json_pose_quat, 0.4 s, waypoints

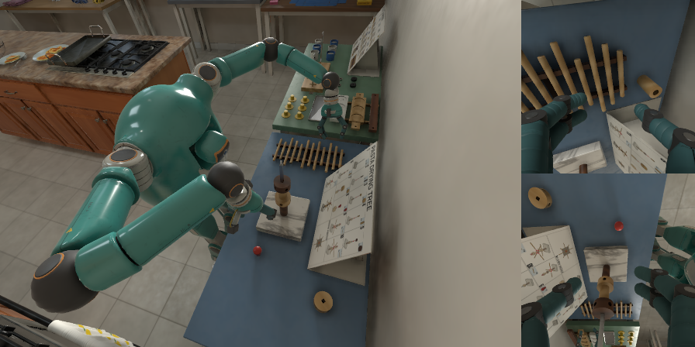R 372 -207 310, 5 26 -96, -100 1 -5, 65, tips 0 -42 145, 12 40 147, -12 41 146. L 526 354 132, 19 -32 -93, 95 -16 25, 58, tips 0 41 146, 12 -34 147, -12 -34 147. Base. Camera 549 -512 902, -27 58 -77, 95 31 -10
{"right": {"position": [0.372, -0.207, 0.310], "rotation": [0.113, -0.700, 0.701, 0.074], "gripper": 0.065, "thumb": [0.000, -0.042, 0.145], "index": [0.012, 0.040, 0.147], "middle": [-0.012, 0.041, 0.146]}, "left": {"position": [0.526, 0.354, 0.132], "rotation": [0.188, 0.762, 0.619, -0.026], "gripper": 0.058, "thumb": [0.000, 0.041, 0.146], "index": [0.012, -0.034, 0.147], "middle": [-0.012, -0.034, 0.147]}, "base": [0.000, 0.000, 0.000]}

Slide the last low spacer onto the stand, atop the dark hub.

{"right": {"position": [0.371, -0.309, 0.276], "rotation": [0.062, -0.693, 0.718, 0.039], "middle": [-0.012, 0.040, 0.146]}, "left": {"position": [0.586, 0.320, 0.118], "rotation": [0.234, 0.560, 0.791, -0.077], "gripper": 0.043, "thumb": [0.000, 0.034, 0.146], "index": [0.012, -0.031, 0.147], "middle": [-0.012, -0.031, 0.147]}}
